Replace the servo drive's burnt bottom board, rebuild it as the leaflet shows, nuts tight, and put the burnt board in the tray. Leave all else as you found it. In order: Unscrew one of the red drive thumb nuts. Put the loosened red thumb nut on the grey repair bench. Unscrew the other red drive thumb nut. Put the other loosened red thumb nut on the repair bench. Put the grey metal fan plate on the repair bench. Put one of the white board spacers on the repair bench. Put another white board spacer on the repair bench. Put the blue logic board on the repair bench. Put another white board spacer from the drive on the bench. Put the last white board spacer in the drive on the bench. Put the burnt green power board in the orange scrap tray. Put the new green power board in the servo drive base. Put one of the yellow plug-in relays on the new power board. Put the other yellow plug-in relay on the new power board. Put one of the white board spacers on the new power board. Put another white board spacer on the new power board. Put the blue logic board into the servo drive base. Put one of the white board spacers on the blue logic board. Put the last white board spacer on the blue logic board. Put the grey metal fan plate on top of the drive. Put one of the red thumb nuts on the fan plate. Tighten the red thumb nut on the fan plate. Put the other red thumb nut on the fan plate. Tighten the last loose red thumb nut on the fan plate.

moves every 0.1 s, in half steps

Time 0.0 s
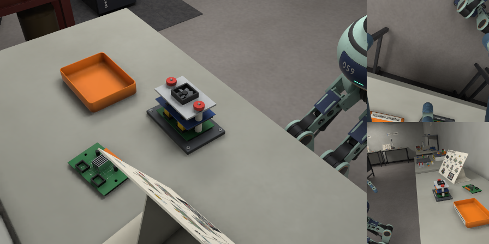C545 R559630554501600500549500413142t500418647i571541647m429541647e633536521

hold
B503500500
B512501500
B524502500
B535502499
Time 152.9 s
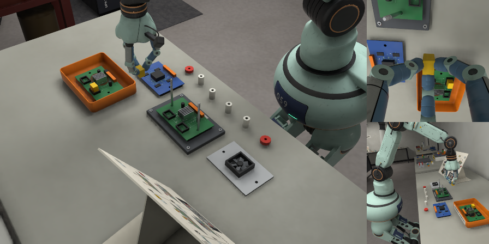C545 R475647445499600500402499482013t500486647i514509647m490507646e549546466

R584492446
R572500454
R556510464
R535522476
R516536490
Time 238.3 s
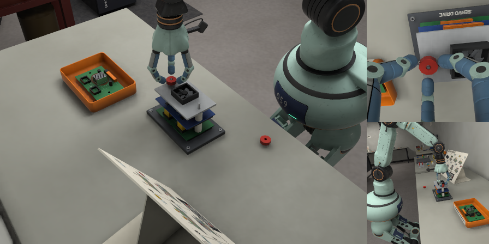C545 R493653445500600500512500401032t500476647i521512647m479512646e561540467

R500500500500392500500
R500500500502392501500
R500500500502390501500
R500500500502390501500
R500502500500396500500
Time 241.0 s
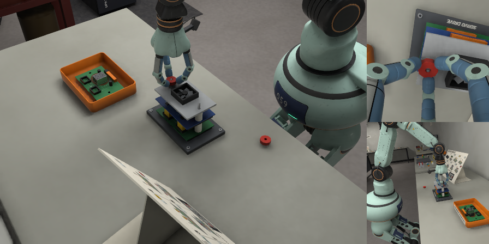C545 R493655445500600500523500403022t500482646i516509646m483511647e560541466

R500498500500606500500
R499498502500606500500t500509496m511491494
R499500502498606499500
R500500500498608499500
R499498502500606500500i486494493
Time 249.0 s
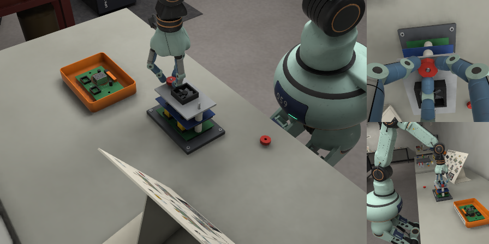C545 R493655445500600500600500501023t500481647i516509646m482510647e560541466

R502500501500508500500t500507497
R502500501500544500500
R500500500500584500500m509494496
R500500500498604499500t500508497i491495496m510493495
R500500500498608499500t500509496i489495495m511493494
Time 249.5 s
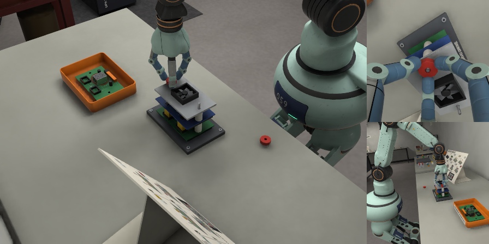C545 R493655445500600500587500450023t500481646i517509646m483510647e560541466

R500500500500606500500t500510496i488494494m512492494
R500500500500608500500
R500500500500606500500
R500500500500608500500
R500500500500608500500
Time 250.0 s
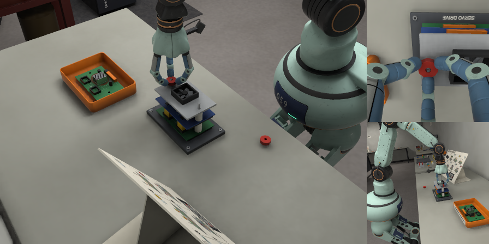C545 R493655445500600500503500400022t500482646i517509646m483510646e560541466

R500500500498606499500
R499500502498606499500
R499500502500606500500
R499500502500608500500
R499500502500606500500
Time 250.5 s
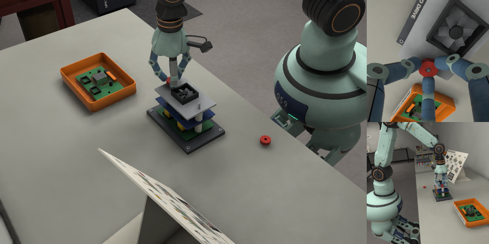C545 R493655445500600500417500445022t500482646i517509646m484511646e560541466

R499500502500606500500
R499500502499606502500i486495494m510491494
R499500502499606502500
R499500502498608499500
R499500502498608499500
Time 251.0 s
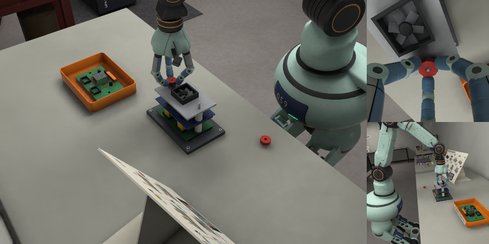C545 R493655444500600500409500542022t500481647i517509646m484510646e559541466

R499500502500606500500
R501500503500606500500
R501500503500606500500
R501500503500608500500
R501500503500608500500
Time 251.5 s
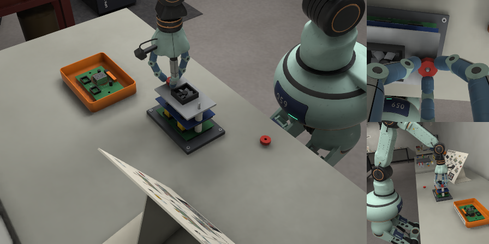C545 R493655444500600500488500599022t500481647i516509646m483509646e559541466

R501500503500606500500
R501500503500606500500
R502500501500606500500
R502500501500600500500
R502500501500562500500
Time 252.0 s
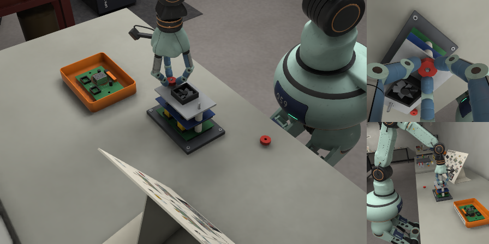C545 R493655445500600500576500564022t500481647i516509646m483509646e560541466

hold
hold
R500500500500500500500
Rt500508496i491496496m509495496
R502498501t500503499i497499499m503498499
R502496501500498500500t500499500i501500500m499500500
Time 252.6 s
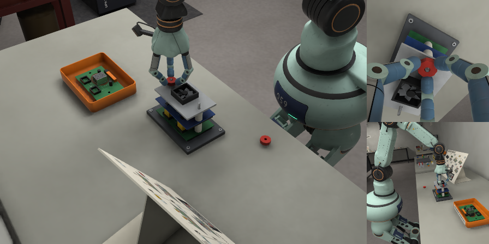C545 R493655445500600500582500557024t500480647i516509646m482509647e560540466

R500494500500484500500t500497500i503502500m497501500
R500494500500466500500t500496500i503502500m497502500
R500494500500434500500
R500496500500406500500t500498500i502502500
R500498500502394501500i502501500m500501500
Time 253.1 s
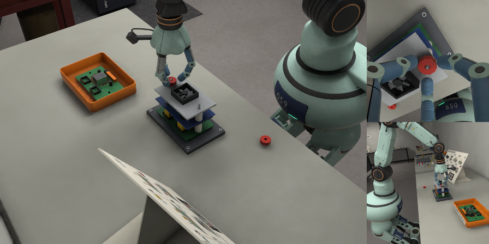C545 R493653445500600500537500593031t500476647i520511646m479511647e560540467

R500498500502390501500m500501500
R500500500501390498500
R500500500501392498500
R500500500500390500500
R500500500500390500500
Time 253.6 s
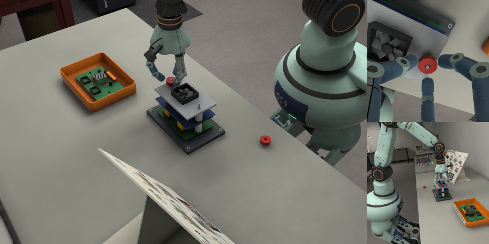C545 R493653445500600500438500579032t500476647i521512647m479512647e560540467

R500500500500392500500
R500500500500392500500
R500500500500390500500
R500500500502390501500
R500500500502392501500
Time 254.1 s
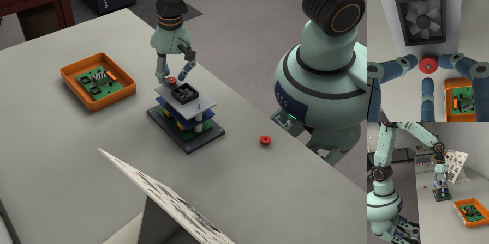C545 R493653445500600500401500487032t500476647i521512647m479512647e560540467

R500500500500390500500
R500500500500392500500
R500500500502390501500
R500500500503390499500
R500500500501390498500
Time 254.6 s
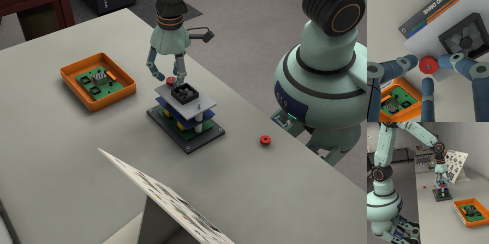C545 R493653445500600500461500408032t500476647i521512647m479512647e560540467

R500500500500392500500
R500500500500390500500
R500500500502392501500
R500500500502390501500
R500500500500392500500
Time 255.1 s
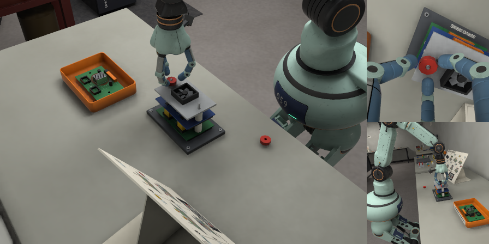C545 R493653445500600500560500420032t500476647i521512647m479512647e560540467

R500500500500392500500
R500500500502390501500
R500502500502394501500
R500506500500422500500
R500510500500452500500
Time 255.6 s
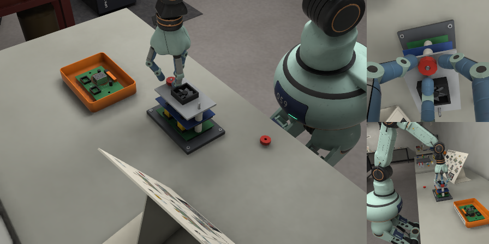C545 R493654445500600500600500495032t500476647i521512647m479512647e560540467

R500508500500478500500
R500504500500494500500
hold
hold
Rt500506500i496498500m504498500
R500500500
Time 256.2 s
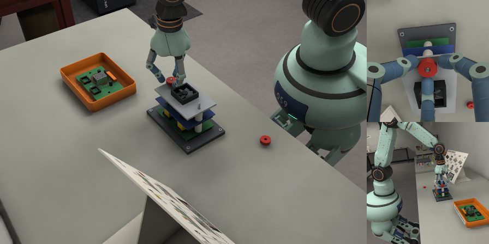C545 R493655445500600500600500501028t500479647i520511647m481510646e560541466

Rt500506500i496498500
Rt500501499i496498500m500501500
Rt500500499i495498500
Rt500505498i496498498m505497498
Rt500509497i493496496m510494496
Rt500510496i492496495m511493495
R500500500500524500500t500509497
R502500501500568500500m509494496
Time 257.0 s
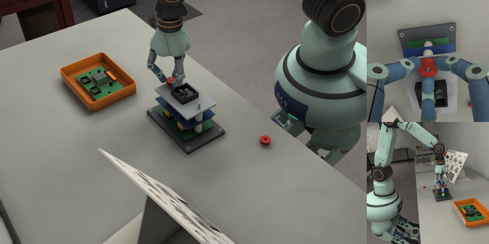C545 R493655445500600500600500494023t500481647i516509646m483510646e560541466

R502500501500598500500
R500500500498606499500i492495496
R500500500498606499500t500510496i491494496m511492495
R500500500500606500500i489494495m512492494
R500500500500606500500t500511495i488494494m512491493
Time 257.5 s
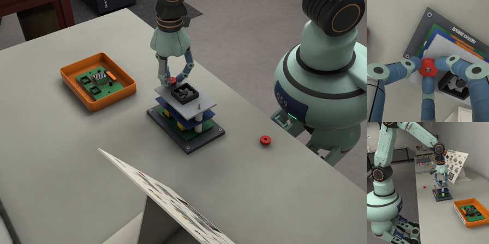C545 R493655445500600500551500414022t500482647i516509646m483510647e560541466

R500500500500606500500
R500500500500606500500
R500502500498606499500i488493494
R500502500498608499500
R500500500500606500500
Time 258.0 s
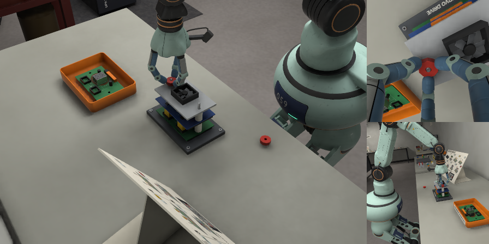C545 R493655445500600500454500411022t500482647i516509646m483510646e560541466

R499500502500606500500
R499500502500608500500
R499502502500606500500
R499502502497606501500
R499500502497608501500i487494494m510491495
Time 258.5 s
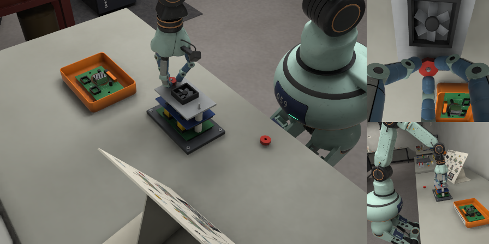C545 R493655444500600500400500492022t500482647i517509646m484510646e560540466

R499500502500606500500
R499502502500608500500
R499502502500608500500
R499500502500606500500
R499500502500608500500
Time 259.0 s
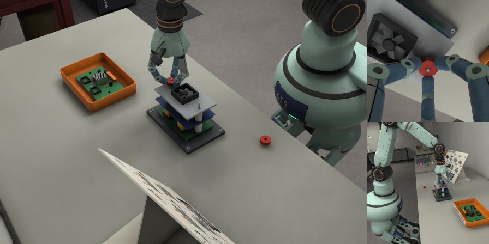C545 R493655444500600500441500581022t500482647i517509646m484510646e560541466

R501502503498606499500
R501502503498606499500
R501500503500608500500
R501500503500606500500
R501502503500606500500
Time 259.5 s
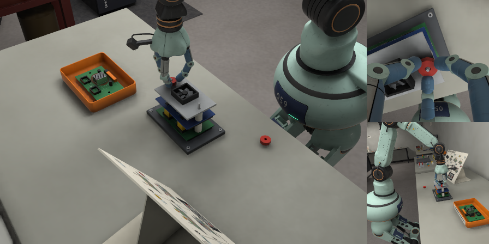C545 R493655444500600500537500593022t500481647i516509646m483509646e560541466

R501502503500608500500
R502502501500582500500
R502502501500538500500
R502500501500510500500
hold
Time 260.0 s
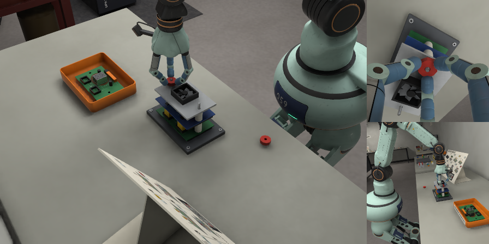C545 R493655445499600500582501557022t500481647i516509646m483509646e560540467

hold
Rt500506498i494497497m506496497
R500498500501496498500t500501500i500500501m501500500
R500496500501484498500t500498500i502501500m498501500
R500494500500464500500t500496500i504502500m496502500
R502494501500434500500t500496499
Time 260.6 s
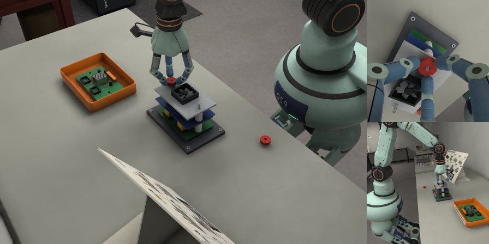C545 R493654445500600500574500567026t500479647i517510646m481510647e560540467

R502496501502406501500i503502500
R500498500502394501500m499501500
R500500500500390500500t500499500i501501500
R500500500500390500500m500501500
R500500500500392500500
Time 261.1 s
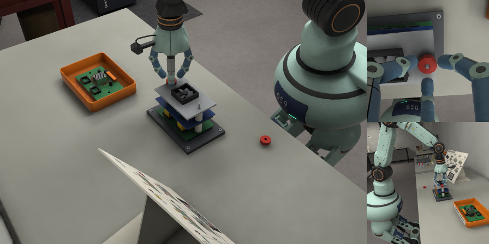C545 R493654445500600500486500599032t500476647i520512646m479512647e560540467

R500500500500392500500
R500500500500392500500
R500500500500390500500
R500500500502390501500
R500500500502392501500
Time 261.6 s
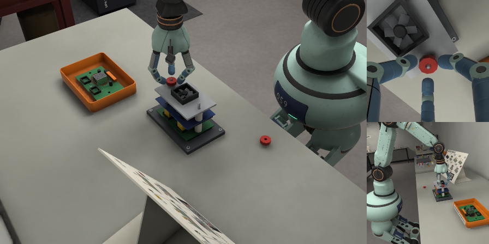C545 R493654445500600500408500538032t500476647i521512646m479512647e561540467

R500500500501392498500
R498500499501392498500
R498500499500392500500
R500500500500392500500
R501500503502390501500
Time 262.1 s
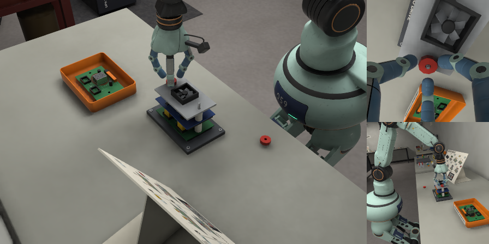C545 R493654445500600500420500440033t500476647i521512646m479512647e560540467

R500500500502390501500
R500500500500396500500
R500506500500422500500
R500510500500450500500
R500508500500476500500
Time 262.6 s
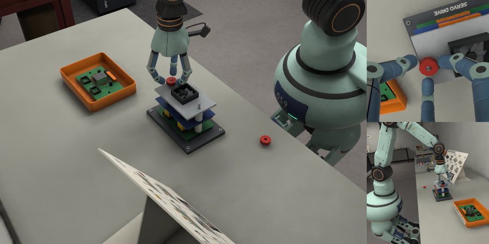C545 R493655445500600500488500401033t500476647i521512646m479512647e560540467

hold
hold
Rt500505500i496498500m504498500
hold
Rt500505500m504498500
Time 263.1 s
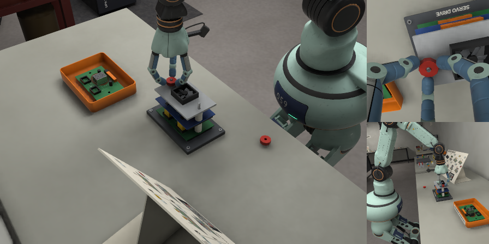C545 R493655445500600500491500400026t500480647i518511647m481511647e560541466

Rt500505500i501500500m505497500
Rt500501499i499499499m502499499
Rt500504498i493496497m506496497
Rt500507497i489494496m509495495
Rt500507497
R500500500500506500500i491496496
R500500500500542500500
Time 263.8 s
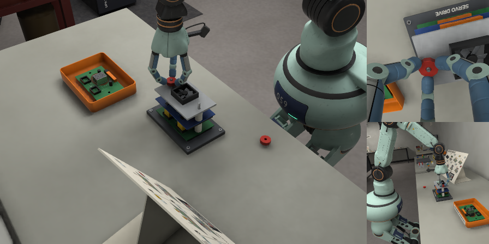C545 R493655445500600500485500401023t500482646i517509646m483510646e560541467

R500502500500580500500i491496496m509495496
R500502500500596500500m509494495
R498500499500598500500t500507497i488495495m510493495
R498500499500598500500t500508496i487495494m511493494
R500502500500600500500t500509496
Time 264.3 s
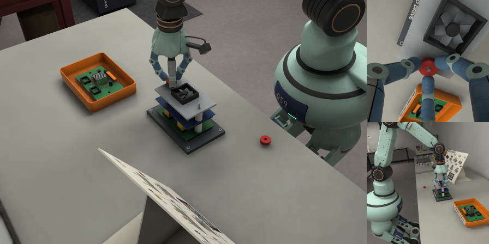C545 R493655445500600500412500452022t500482646i518509646m484510646e560541466

R500502500498600499500
R499500502498600499500m510493495
R499502502500600500500t500506498i489497496m507495497
R500502500500600500500t500504498i492499497m504496498
R499502502500598500500
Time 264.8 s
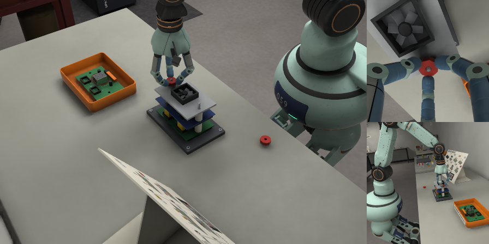C545 R493655444500600500410500543023t500481646i518509646m484510646e559541466

R499502502500600500500
R499502502500600500500
R499500502500598500500
R499500502500600500500
R500502500499594502500
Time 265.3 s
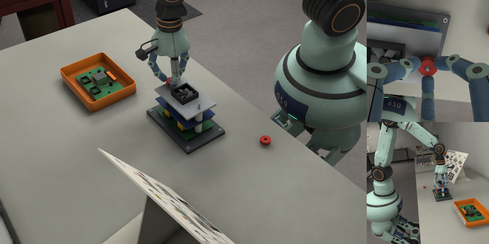C545 R493655445500600500482500598022t500481646i517509646m484509646e559541466

R500502500499558502500
R499500502500520500500t500506498i494500498m504496498
hold
R500502500
Rt500504499i496500499m503497499
R499504502t500501500i499500500m501499500
Rt500499500i501500500m499501500
R500506500t500497500i503501500m497502500
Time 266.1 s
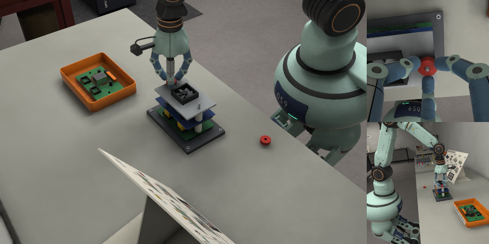C545 R493655445500600500499500600023t500480647i517509646m484510646e560541466

R500508500i503502500
hold
hold
Rt500499500m499500500
Rm499500500
Rt500505500i498499501m503497500
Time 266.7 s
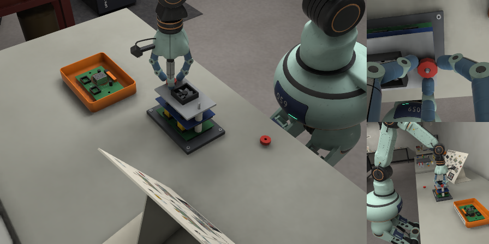C545 R493656445500600500499500600030t500477647i519511646m480512646e559541466

Rm503498500
Rt500505500i497499501m504498500
Rt500500499i496498500m504498500
Rt500503499i499499500m501499500
Rt500509496i492495496m508495496
Rt500515494i485492492m514492492
Rt500518492i481489489m519489489
R499500502500502500500
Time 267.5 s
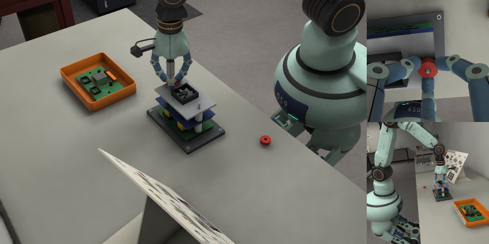C545 R493656444500600500499500600022t500481647i516509646m484509646e559541466

R499500502500520500500t500516492
R499500502500538500500i483490490
R499500502500546500500m517489490
R499500502500548500500
R499500502500548500500
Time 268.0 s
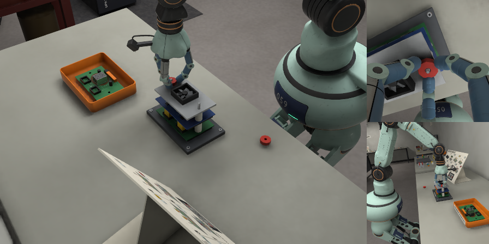C545 R493656444500600500535500594022t500481647i517508646m485510646e559541466

R499498502500550500500
R499498502500548500500i481492490m516487490
R499500502500548500500
R499500502500550500500
R499498502500546500500
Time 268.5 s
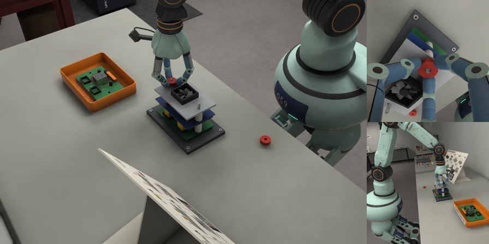C545 R493656444500600500572500569022t500481647i517508646m485511646e559541466

R499500502500528500500i480493490m515486490
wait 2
Rt500512495i485495493m512490493
Rt500504498i495498498m504496498
Rt500499500i501500500m499500500
Rt500497500i503501500m497501500
Rt500495500i504503500m496502500
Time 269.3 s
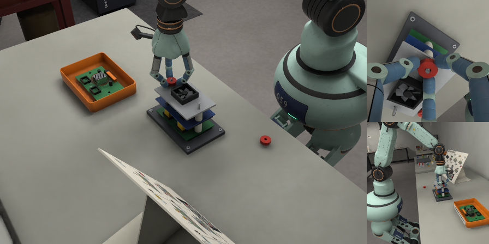C545 R493656445500600500577500563026t500479647i519508646m483512646e559541466

Rt500493500i506505500m493503500
Ri504504500m493502500
Ri502503500m495501500
Rt500500499
Rm496500501
R500496500m495500501
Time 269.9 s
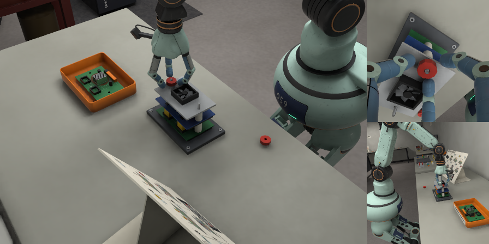C545 R493656445500600500578500563037t500473646i524513646m479513646e559541466

R500482500
R503470497500496500500m495501501
R517470492500476500500m500501500
R531476486502452501500m501500500
R545484479502428501500m502500500
